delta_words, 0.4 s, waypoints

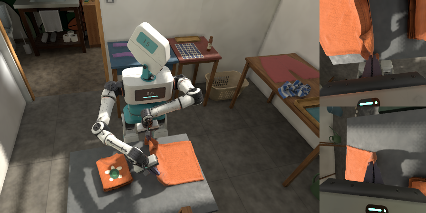R 52 1146 646, 47 88 10, -85 48 -21, 3. L -8 1147 905, 7 99 13, -97 10 -24, 2. Base. Camera 2069, 4 68 73, 100 -6 0

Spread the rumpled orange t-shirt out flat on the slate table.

R left 28 down 44 near 7 tipleft 4 open 2 L left 29 down 44 near 7 tipaway 1 tipright 1 close 2 B500500500
